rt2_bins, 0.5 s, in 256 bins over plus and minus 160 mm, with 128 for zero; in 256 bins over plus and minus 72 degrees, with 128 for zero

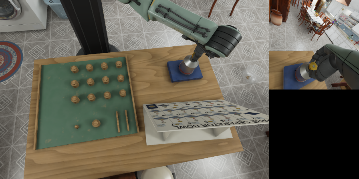R 497 542 162, 0 0 -100, -72 69 0, 27, tips 18 32 149, 32 78 150, 8 79 149, -13 48 75. Base. Camera 821 173 707, -34 11 -94, 15 99 6

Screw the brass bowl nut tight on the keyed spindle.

0 128 128 128 128 128 90 227 129 128 128 128 127 128 128 128 128 128 129 125 128 128 128
